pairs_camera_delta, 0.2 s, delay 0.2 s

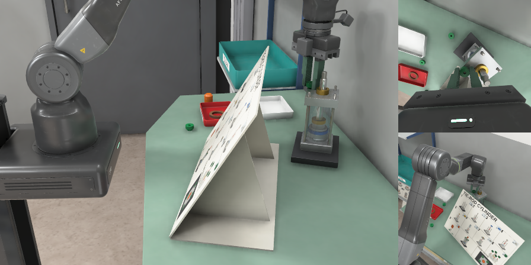R 276 -123 1058, 2 90 44, 51 37 -77, 23. Base. Camera 531, -2 -90 -44

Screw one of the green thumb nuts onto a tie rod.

position x=+0 y=+0 z=+0 rotation rx=+0.0 ry=-0.1 rz=+0.0 grip=+15 | base forward=+0 left=+0 turn_left=+0.0
